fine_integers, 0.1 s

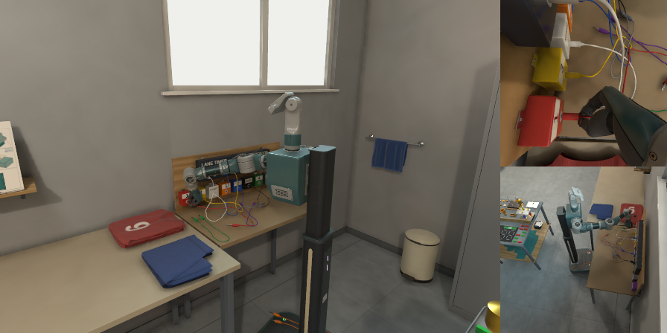R 696 58 875, 58 16 -80, -47 -73 -49, 0, tips 14 44 123, 17 55 126, 6 49 124, -10 42 57, -22 41 52. Base. Camera -600 1145 1556, 59 -76 -26, -79 -61 0
69583,5804,87497,-25228,8880,-7328,0,1368,4361,12302,1745,5485,12566,618,4901,12405,-968,4172,5713,-2155,4089,5182,0,0,0

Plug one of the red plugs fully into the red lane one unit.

70561,5360,87753,-25180,8897,-7462,54,1965,7344,10682,1970,3574,11742,445,3577,11642,-980,4227,5616,-2155,4189,5082,-23,-5,0
